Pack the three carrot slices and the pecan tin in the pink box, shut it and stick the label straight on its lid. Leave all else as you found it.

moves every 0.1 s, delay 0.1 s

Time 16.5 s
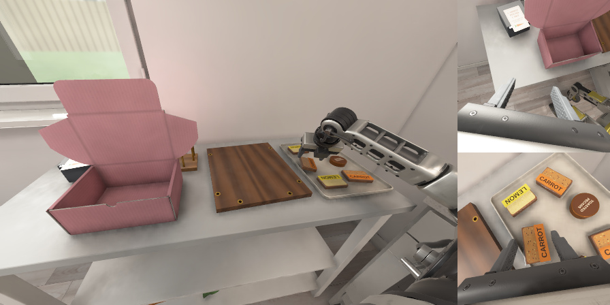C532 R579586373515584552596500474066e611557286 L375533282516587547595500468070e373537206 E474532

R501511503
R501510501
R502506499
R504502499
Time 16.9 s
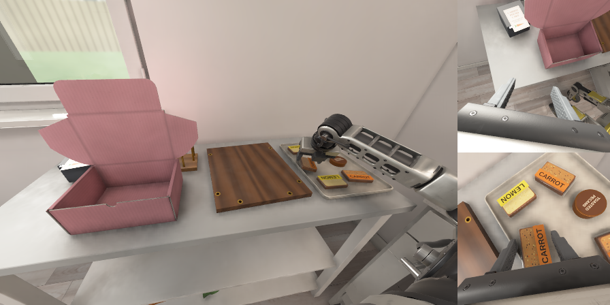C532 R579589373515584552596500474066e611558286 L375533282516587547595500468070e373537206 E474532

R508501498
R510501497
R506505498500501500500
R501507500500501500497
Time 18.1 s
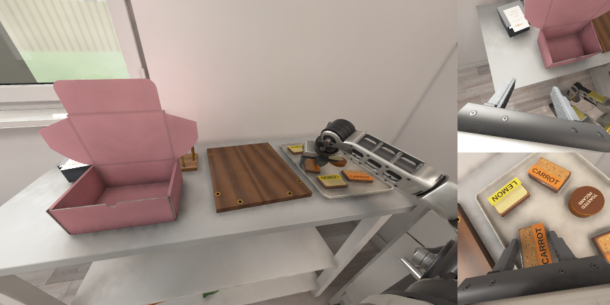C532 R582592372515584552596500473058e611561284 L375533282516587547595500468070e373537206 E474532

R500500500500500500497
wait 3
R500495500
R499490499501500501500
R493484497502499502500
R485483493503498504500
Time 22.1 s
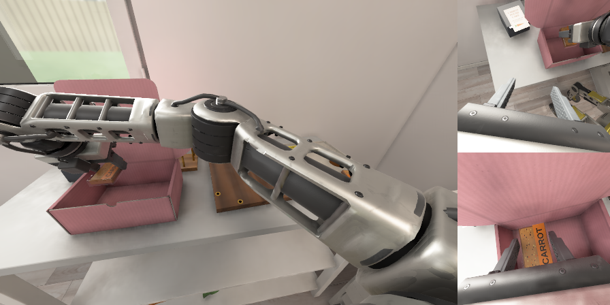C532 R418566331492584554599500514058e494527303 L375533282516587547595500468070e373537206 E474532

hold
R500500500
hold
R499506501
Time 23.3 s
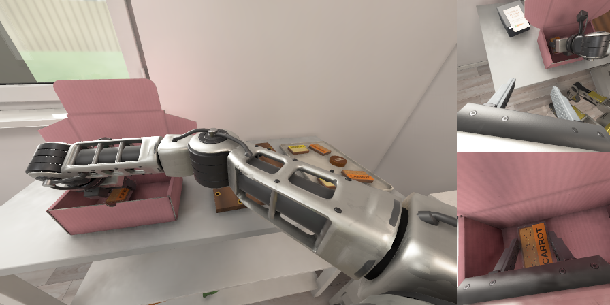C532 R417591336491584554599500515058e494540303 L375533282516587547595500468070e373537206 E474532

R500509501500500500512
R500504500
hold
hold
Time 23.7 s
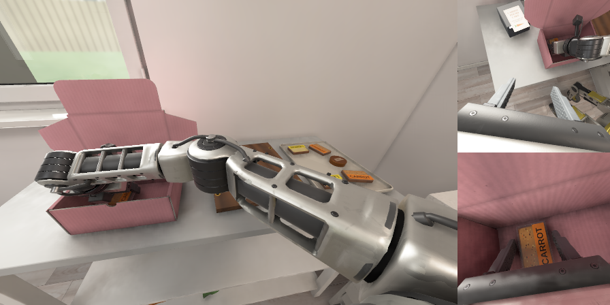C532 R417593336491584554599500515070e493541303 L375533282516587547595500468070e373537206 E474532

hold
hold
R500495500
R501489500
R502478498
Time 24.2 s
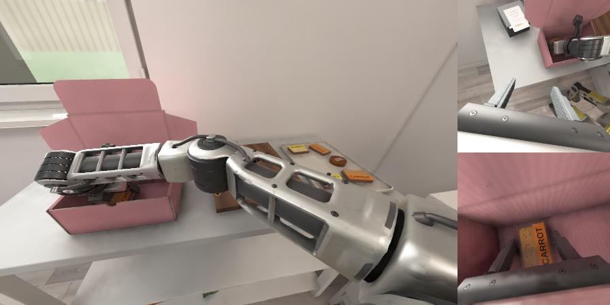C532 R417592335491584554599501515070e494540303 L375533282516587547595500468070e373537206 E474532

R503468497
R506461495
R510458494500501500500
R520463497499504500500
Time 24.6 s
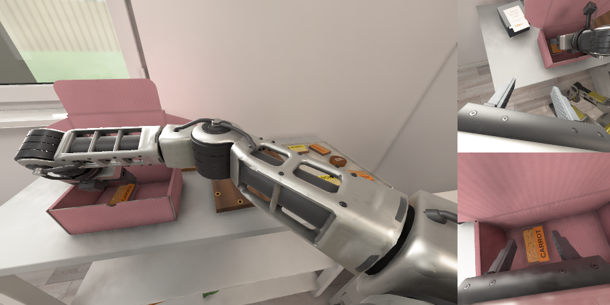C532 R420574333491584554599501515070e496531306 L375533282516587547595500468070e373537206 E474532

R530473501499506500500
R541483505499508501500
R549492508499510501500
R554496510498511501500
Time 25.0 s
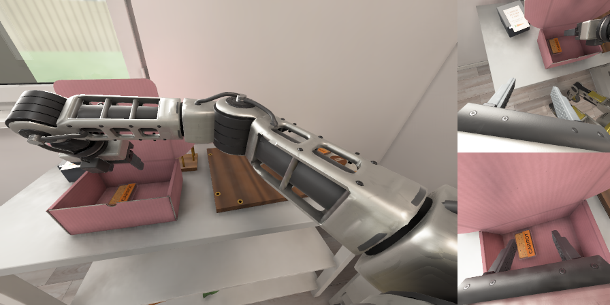C532 R437566335496584554600502503070e510526315 L375533282516587547595500468070e373537206 E474532

R555497510498512501500e542492520
R555498511498513500500e543485515
R555498511499513499500e541477509
R555499512499514498500e540476505
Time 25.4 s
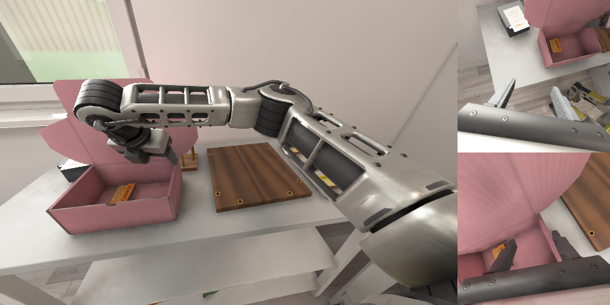C532 R461564339505585552599503485070e529520322 L375533282516587547595500468070e373537206 E474532

R555499512498516497500e538479502
R555499512498516496500e536484500
R555499512498516496500e535485498
R555499513498517495500e533483495
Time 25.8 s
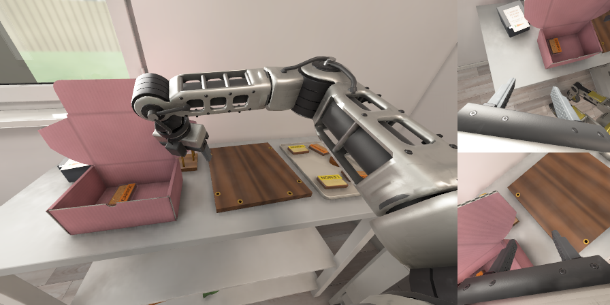C532 R482563344519586548594499465070e546512322 L375533282516587547595500468070e373537206 E474532

R555499513498518495500e530484493
R555500512498519494500e527485492
R555500512498519493500e525491494
R555499513498519493500e524499496
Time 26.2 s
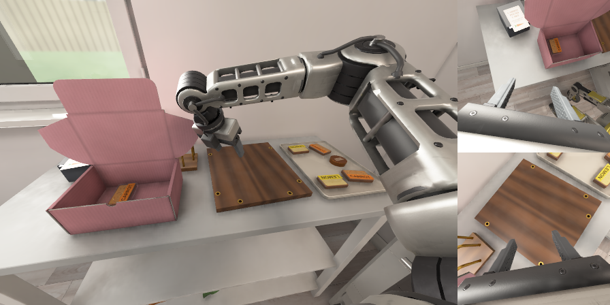C532 R510563350540584536578490438070e558506319 L375533282516587547595500468070e373537206 E474532

R555500512498519493500
R554500511498520492500
R554500512498520492500
R554500511498520492500
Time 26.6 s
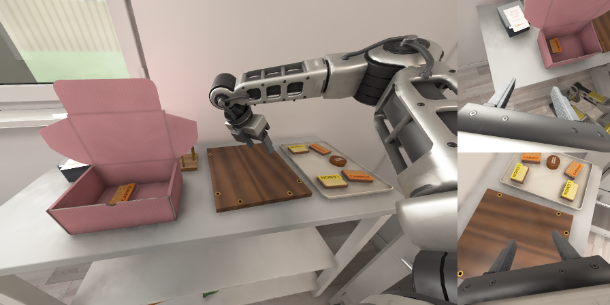C532 R534563355557580518554480418070e569509318 L375533282516587547595500468070e373537206 E474532

R554501510498520492500
R553501509499520492500
R553502508500519493500e514502495
R553503506500518494500e514500494
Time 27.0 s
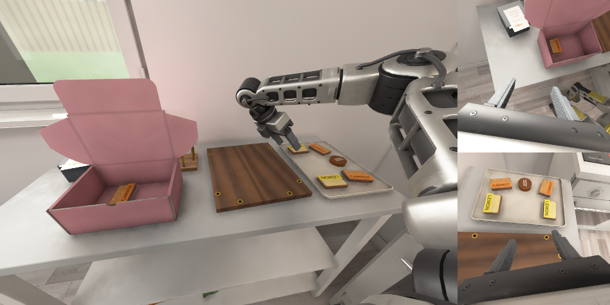C532 R558564359568573497524473407070e576512316 L375533282516587547595500468070e373537206 E474532

R552504505500517495500e515503494
R552507503502516497500e519507493
R551508502503514498500e523511491
R551511499504512500500e528515488
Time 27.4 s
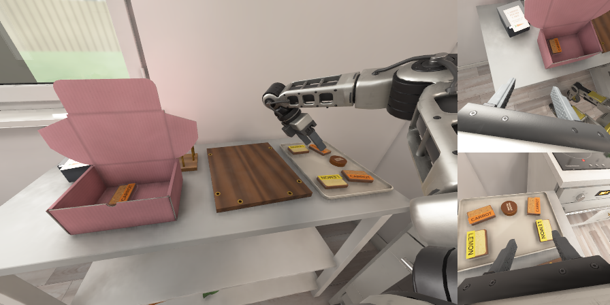C532 R582566360569570481499475403070e585515313 L375533282516587547595500468070e373537206 E474532

R550514496506510502500
R548518494509507504500
R544521491511504506500e542530470
R539522489512501507500e542538465
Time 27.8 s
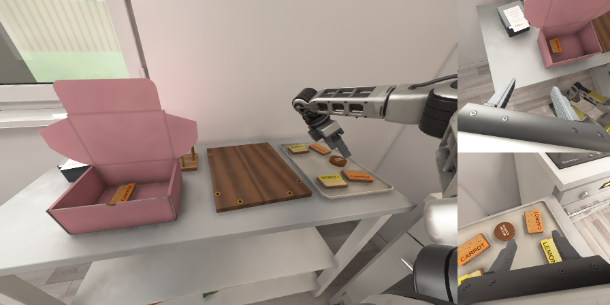C532 R603574358562577482488486402070e601524303 L375533282516587547595500468070e373537206 E474532

R534521489512499507500e535534464
R524516492509499506500
R515510495506499504500
R506504498
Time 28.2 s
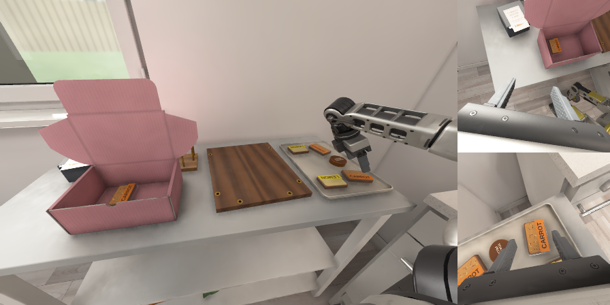C532 R614582354555584494490500400070e612536290 L375533282516587547595500468070e373537206 E474532

R502501499
hold
hold
R502504499
R504507499
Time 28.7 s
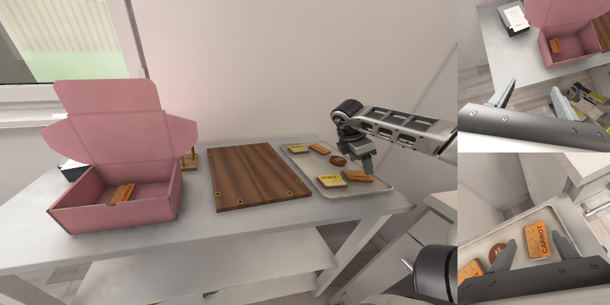C532 R615582354555584495490500400070e612537290 L375533282516587547595500468070e373537206 E474532

R507511498
R508514498
R505516499
R502516499500500501497
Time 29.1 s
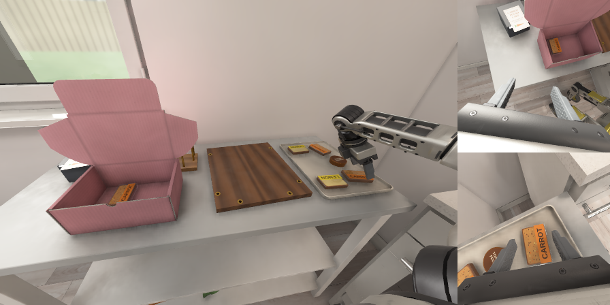C532 R618588353555583494490500400070e613538288 L375533282516587547595500468070e373537206 E474532

R501512500
R500508500500501500497
R499504500
hold
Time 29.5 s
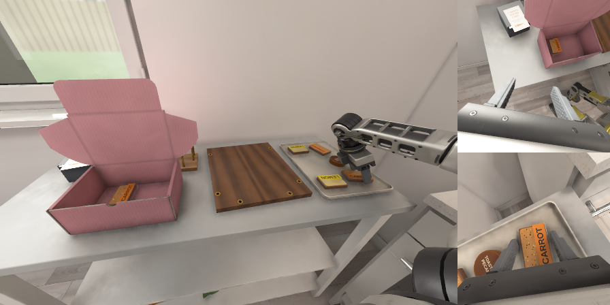C532 R618592353554584494489500401063e613538289 L375533282516587547595500468070e373537206 E474532

R500500500
R500500500500499500497
hold
R500500500500500500497
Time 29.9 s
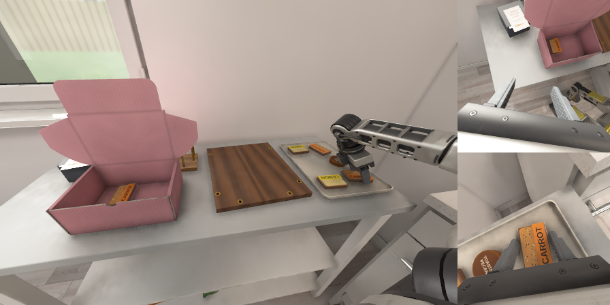C532 R618592353554584494490500400060e613538289 L375533282516587547595500468070e373537206 E474532

hold
R500500500500500500497
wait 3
R500495500
R499490500
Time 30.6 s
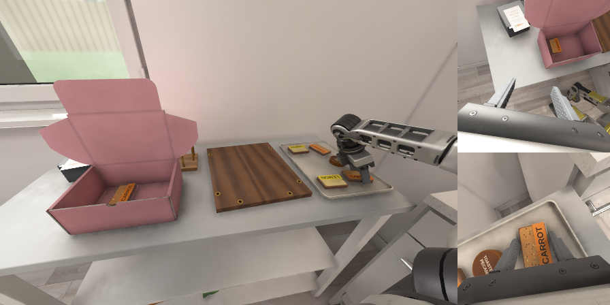C532 R618592353554584494490500400058e613538288 L375533282516587547595500468070e373537206 E474532

R493485500500499500500
R485482501500496500500
R473483502499493499500
R462486502498490499500
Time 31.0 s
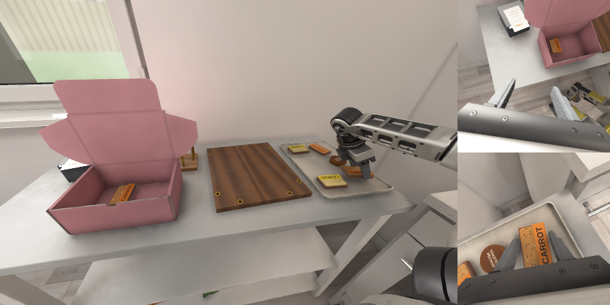C532 R613585353555584497494500400058e612537290 L375533282516587547595500468070e373537206 E474532

R454490502498487500500
R450492501498486500500
R448493499498486499500
R448493498499485500500
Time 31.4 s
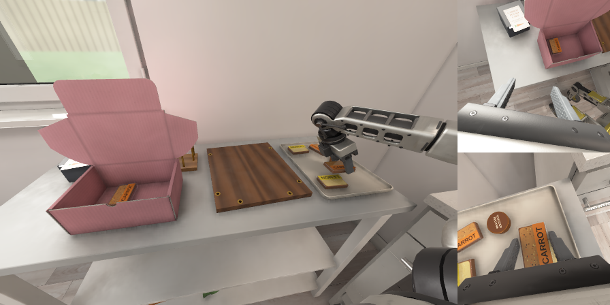C532 R589581354556583506517496402058e607532297 L375533282516587547595500468070e373537206 E474532

R448492497499485501500
R448492495499485500500
R448492494500485500500
R448491493500485501500
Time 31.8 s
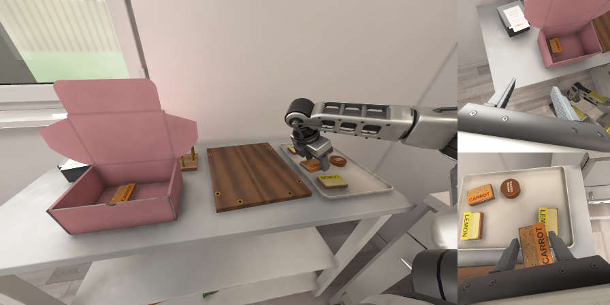C532 R566577352553583519540496408058e599527305 L375533282516587547595500468070e373537206 E474532

R448490493500485501500e475483518
R448490492500484501500e471483518
R448490491500484501500e472484516
R449490491500485501500
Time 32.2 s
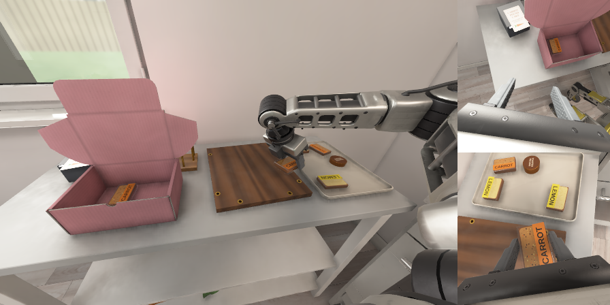C532 R543573348546583531561496421058e587519313 L375533282516587547595500468070e373537206 E474532

R449490491500485501500
R448490490500484501500e463478510
R448490490500484501500e461476507
R448489491501484501500e461483506
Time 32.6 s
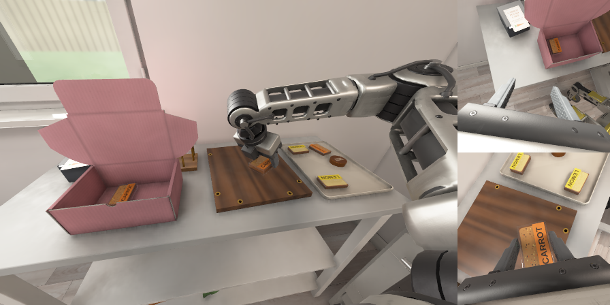C532 R523569344538583540576497435058e571511318 L375533282516587547595500468070e373537206 E474532

R448491492501484501500e461488505
R447492491500484501500
R447492491500484501500
R446493492500484501500
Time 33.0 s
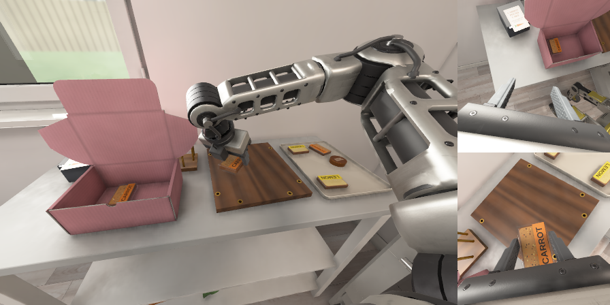C532 R499565340526583548589498455058e553506320 L375533282516587547595500468070e373537206 E474532

R446495492500484501500
R446496493500484501500
R446497494500484501500
R446500494500484501500
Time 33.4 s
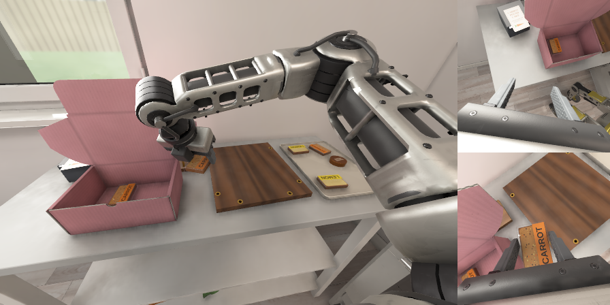C532 R475563337513584553598498478058e536506319 L375533282516587547595500468070e373537206 E474532

R446503495501484501500e464503492
R447505496500485501500e465504491
R451505497500486501500
R457506498500487501500
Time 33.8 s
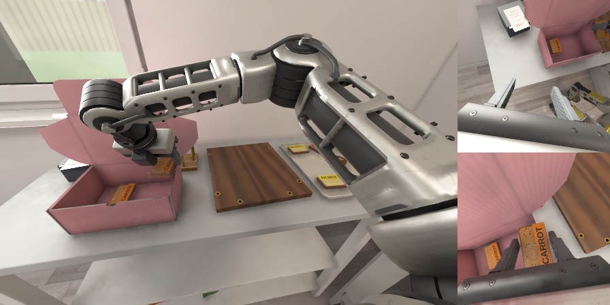C532 R451564335500584554600499502058e520509315 L375533282516587547595500468070e373537206 E474532

R469505498500491501500
R481503499500494501500
R491501500
hold
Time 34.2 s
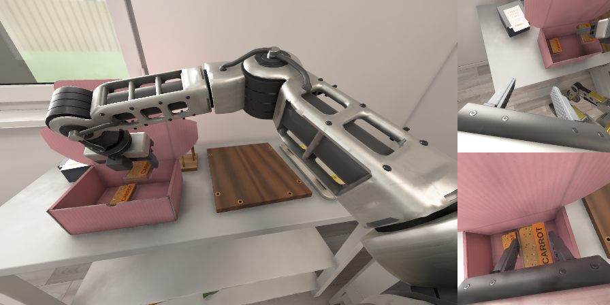C532 R439566334492584554599500515058e514512314 L375533282516587547595500468070e373537206 E474532

hold
R501500501
hold
hold
R500507502
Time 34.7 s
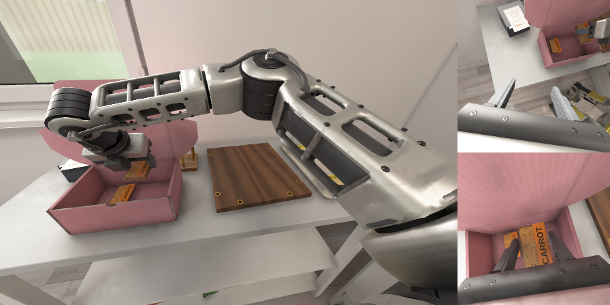C532 R439566334492584554599500514058e514512314 L375533282516587547595500468070e373537206 E474532

R500516503
R500528505
R499537506
R499539506
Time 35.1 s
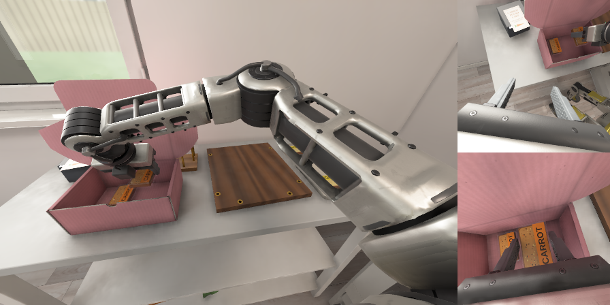C532 R438580337492584554599500514058e513518315 L375533282516587547595500468070e373537206 E474532

R499535506
R500528504500499500500
R500521503
R500514502
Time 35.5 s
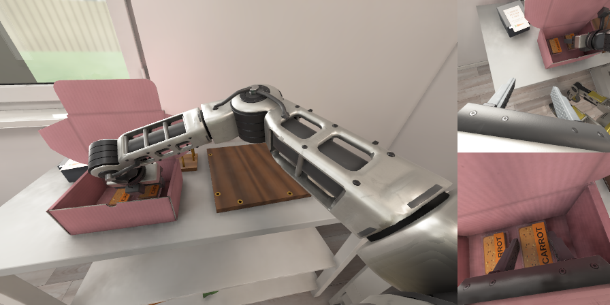C532 R438592339492584554599500515058e512525316 L375533282516587547595500468070e373537206 E474532

R500509501500500500512
hold
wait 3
R500500500
hold
